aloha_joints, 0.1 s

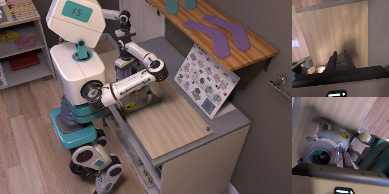R joints 111 14 -91 114 -70 85 -9, 308 0 988, 0 0 -100, -95 -31 0, 17. L joints 112 61 -110 102 -80 88 -51, 454 330 946, 0 0 -100, 100 0 0, 29. Torso joints 333. Base. Camera -227 -1247 2142, 34 64 -69, 89 -46 0
[1.957, 1.059, -1.918, 1.774, -1.392, 1.528, -0.892, 0.22, 1.934, 0.252, -1.597, 1.996, -1.222, 1.486, -0.163, 0.13, 0.333, 0.000, 0.000, 0.000]

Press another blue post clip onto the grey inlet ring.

[1.957, 1.059, -1.918, 1.774, -1.392, 1.528, -0.892, 0.22, 1.933, 0.254, -1.598, 1.998, -1.225, 1.483, -0.162, 0.00, 0.333, 0.000, 0.000, 0.000]
